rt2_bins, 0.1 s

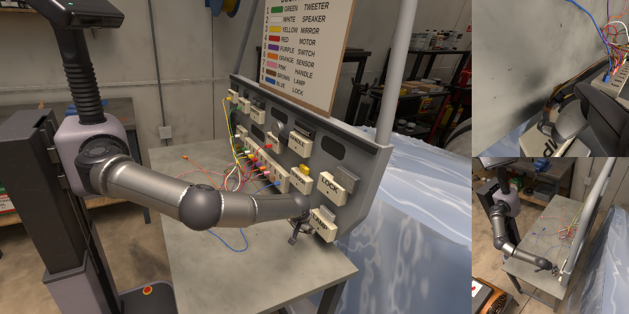R 635 -304 80, 67 -30 -68, -3 91 -42, 4, tips 15 27 91, 15 49 93, 5 38 53, -8 36 47. Base. Camera 170 -742 673, 35 81 -48, 92 -38 3

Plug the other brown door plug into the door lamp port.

0 129 128 129 128 126 129 255 128 128 128 128 128 128 128 128 128 128 128 128 128 128 128
